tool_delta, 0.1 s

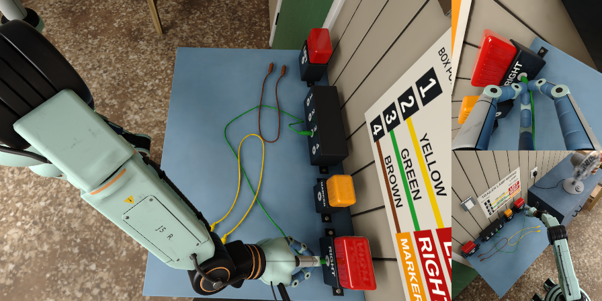R 186 576 -15, 86 52 -1, -52 86 -1, 3, tips 0 -7 143, 10 4 145, -10 3 144. Base. Camera 628, 0 92 39, 100 0 0

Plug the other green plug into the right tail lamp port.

R499496504500500500497t500501499i492497496m509497496 B500500500
